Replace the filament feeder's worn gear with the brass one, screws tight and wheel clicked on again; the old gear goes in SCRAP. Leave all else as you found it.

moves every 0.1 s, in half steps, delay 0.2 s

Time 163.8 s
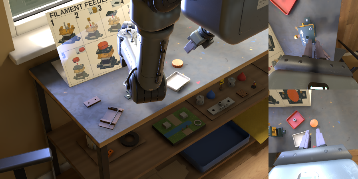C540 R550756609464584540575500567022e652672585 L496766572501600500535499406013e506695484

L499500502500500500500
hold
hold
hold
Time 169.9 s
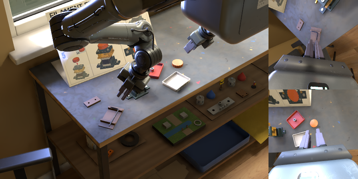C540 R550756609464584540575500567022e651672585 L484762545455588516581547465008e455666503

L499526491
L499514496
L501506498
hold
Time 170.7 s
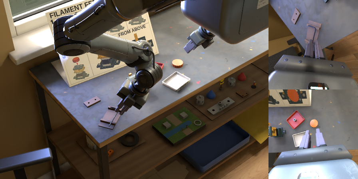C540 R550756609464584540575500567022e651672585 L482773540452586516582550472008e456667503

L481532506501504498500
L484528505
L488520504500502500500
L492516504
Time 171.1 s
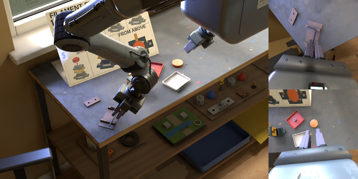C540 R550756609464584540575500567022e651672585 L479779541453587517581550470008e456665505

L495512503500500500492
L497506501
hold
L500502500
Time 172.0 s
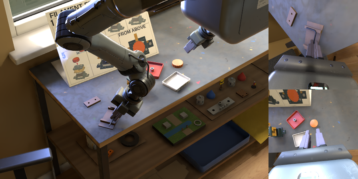C540 R550756609464584540575500567022e651672585 L477782541453586517581550470003e457666507

L509444511516480497500
L518452527533460496500
L528466541551440494500
L534474545558430490500
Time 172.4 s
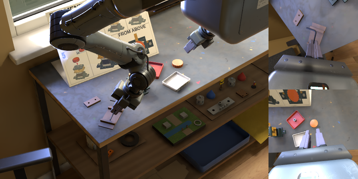C540 R550756609464584540575500567022e651672585 L478773543453586519584550478003e453664503

L533474547563430487500
L535474547566432484500
L537472548566434480500
L537472548566438478500
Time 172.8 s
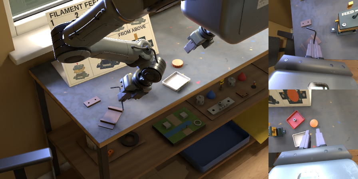C540 R550756609464584540575500567022e651672585 L484767552447580529582540541003e456669498

L535474547569440477500
L535474547570440473500
L535472547569442470500
L535472547570446468500
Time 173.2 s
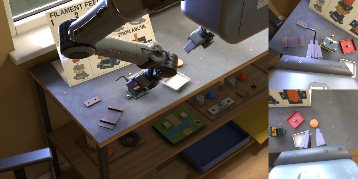C540 R550756609464584540575500567022e651672585 L492761563442571541553494585003e460670505

L535474546571448465500
L535472546571450463500
L535474546571454463500
L537482548564462465500
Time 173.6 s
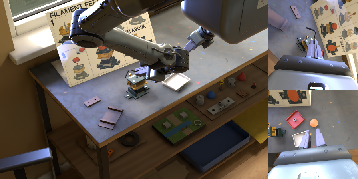C540 R550756609464584540575500567022e651672585 L500754573439560551507440579003e467668515

L535492546552470471500
L534510539529482482500
L529524533511494493500
L517526518
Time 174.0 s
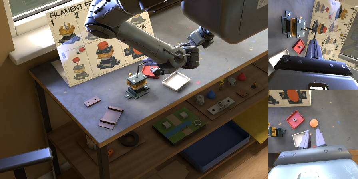C540 R550756609464584540575500567022e651672585 L508751584437550559468414539003e478668524

L506520506
L498512499
L500506500
L500502500
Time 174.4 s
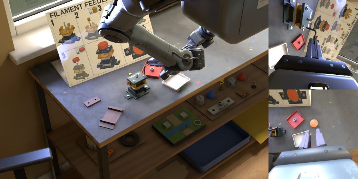C540 R550756609464584540575500567022e651672585 L512755588436549560464413533003e486672524

hold
hold
hold
hold
L500502500
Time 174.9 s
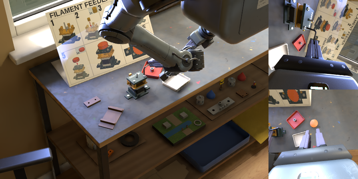C540 R550756609464584540575500567022e651672585 L512756588437549560464413534003e486672523

L502506501
hold
L502504501
L500504500
L500504500
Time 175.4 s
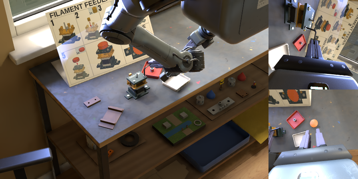C540 R550756609464584540575500567022e651672585 L512757588437549560464413534003e487672523

hold
L501504498501500498500
hold
hold
L500500500
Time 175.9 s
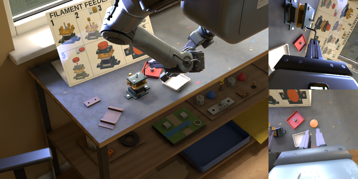C540 R550756609464584540575500567022e651672585 L512757588436549560465413534003e487673523

L500496500
hold
L498498499
L500502500502500501500
L500504500
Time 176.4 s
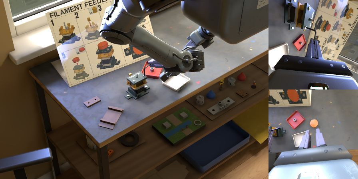C540 R550756609464584540575500567022e651672585 L512757588437549560464413534003e487672523

hold
L500504500
hold
L501504498
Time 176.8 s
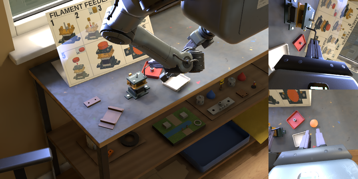C540 R550756609464584540575500567022e651672585 L512757588436548560465412533003e487673523

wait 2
L501500498
L501498498
L500496500
hold
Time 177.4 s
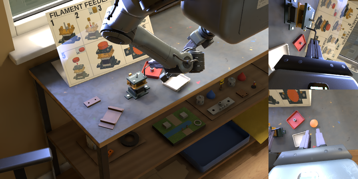C540 R550757609464584540575500567022e651672585 L512757588436548560465412533003e487673523

L500502500
hold
L500504500
L500504500
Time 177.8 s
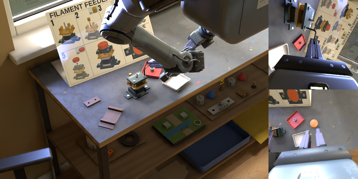C540 R550756609464584540575500567022e651672585 L512757588436549560464413533003e487672523

hold
hold
hold
Le509512492
hold
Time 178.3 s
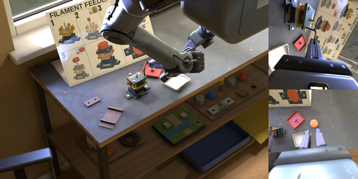C540 R550756609464584540575500567022e651672585 L512757588436548560465412533003e487673523

Le515518486
Le521524482
Le523522482
Le523522480
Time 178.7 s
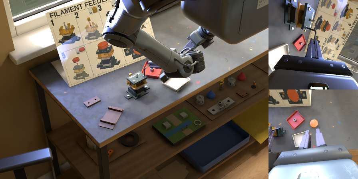C540 R549756609464584540575500567022e652672585 L512757588436548560465413533003e489675521

Le525524477
Le526524473
Le529526470
Le530526466
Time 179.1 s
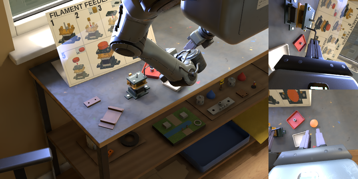C540 R550756609464584540575500567022e652672585 L512757588436548560465412533003e494680517

Le530526466
L500502500e529524463
Le529524463
Le531522464
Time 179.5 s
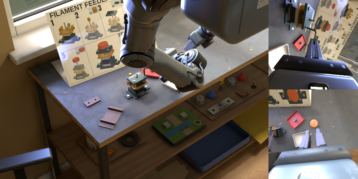C540 R550756609464584540575500567022e651672585 L512757588436548560465412533003e500685510

Le531520464
Le540522454
Le538516462
Le534514467
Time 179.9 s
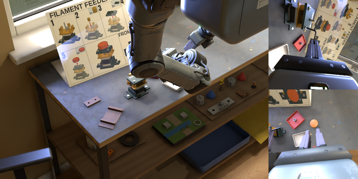C540 R549756609464584540575500567022e652672585 L512757588436549560465413533003e507689503

Le546516458
L503502497502506501500e523512461
L506502496502520501500e476514458
L509502492501530498500
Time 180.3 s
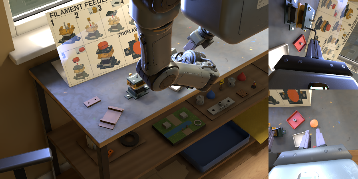C540 R550756609464584540575500567022e651672585 L512758588436548560465413533003e514692495

L509502491501534498500
L506502494501522498500
L499504502498496499500
L494504506498476499500
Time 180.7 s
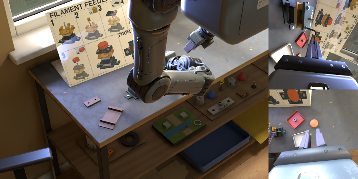C540 R550756609464584540575500567022e652672585 L514757587449548571472412539003e505695486

L494504506501474498500
hold
L503504497501510498500
L507504492501532498500
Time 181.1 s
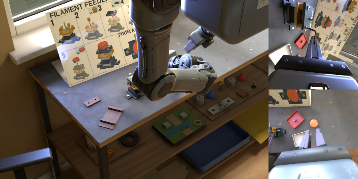C540 R550756609464584540575500567022e652672585 L513758588441548566468412536003e512694490

L511502487501550498500
L513502481499560497500
L511502478498566499500
L508502475500566500500
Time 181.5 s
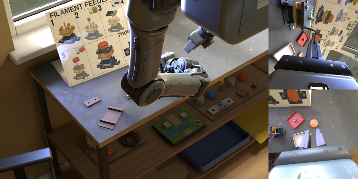C540 R550756609464584540575500567022e652672585 L514758586456548576476412541003e499695482

L506502475500566500500
L504502476500562500500
L500502481498550499500
L498502487498534499500
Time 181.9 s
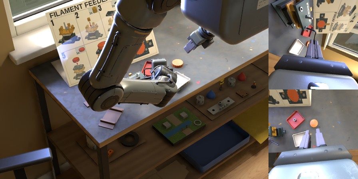C540 R550756609464584540575500567022e652672585 L516758581497548588498412548003e472688473

L498502493
L499502496499504502500
L499502497
hold
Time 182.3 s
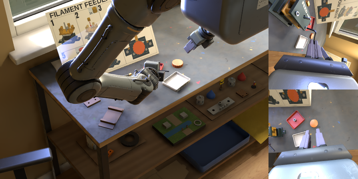C540 R550756609464584540575500567022e652672585 L516758578520548586509412547003e461681472

L499502496499506502500
L498502493499516502500
L496502488500530500500
L495502484500542500500
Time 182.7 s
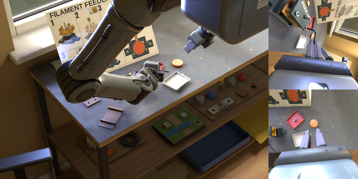C540 R550756609464584540575500567022e652672585 L516758578522548585512412546003e461681472

L492502480499550502500
L490502480499554502500
L487500481499550502500
L486500485499540502500
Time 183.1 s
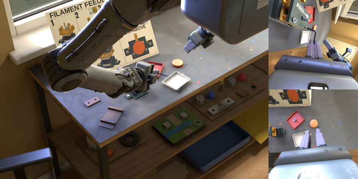C540 R550756609464584540575500567022e652672585 L515758575548547574525412540003e453674475

R500500500498500499500 L489500490499528504500
hold
hold
hold
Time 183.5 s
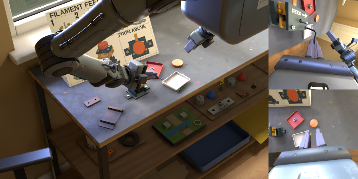C540 R550756609464585540575500567022e652672585 L514758572565548559535412533003e448668483

hold
L493500496502510501500
L491500495502520501500
L488500492499528502500
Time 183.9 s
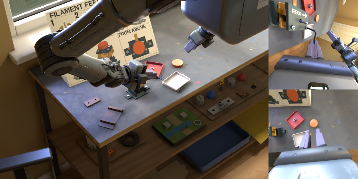C540 R550756609464585540575500567022e652672585 L514758572565548559535412533003e448667483

L486500491499534502500
L485500493501530503500
L489500496501522503500
L490500499501514503500
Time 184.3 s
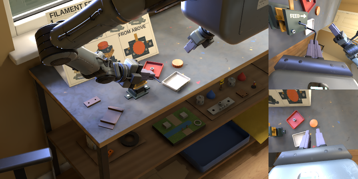C540 R550756609464585540575500567022e652672585 L512758570576547544540412525003e447665489

hold
L494500500
hold
R498500499
L490500499501512503500
L486500497501522503500
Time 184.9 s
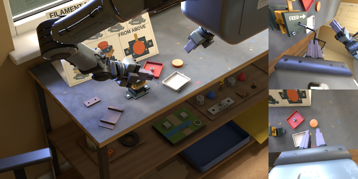C540 R550756609464585540575500567022e652672585 L512758570579547539542412523003e447663494

L484500497501532503500
L480500496503540503500
L482500498503536503500
L484500499503528503500
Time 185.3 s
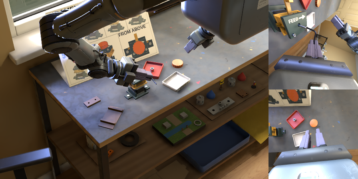C540 R550756609464585540575500567022e652672585 L511758569584547528544412517003e449661500

L487500502503516503500
hold
hold
hold
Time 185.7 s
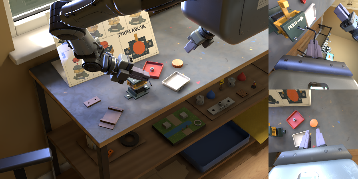C540 R550756609464585540575500567022e652672585 L509758568588547512546412508003e453659510

L498498506499494502500
L504496506495486503500
L506498506497480501500
L506496506500478500500
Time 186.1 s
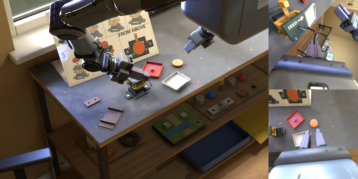C540 R550756609464585539575500567022e652672585 L509758568587547512546412510003e453659510

L503488505500484500500
L501480504500488500500
L505486504500470500500e477502448
L511494504501446498500
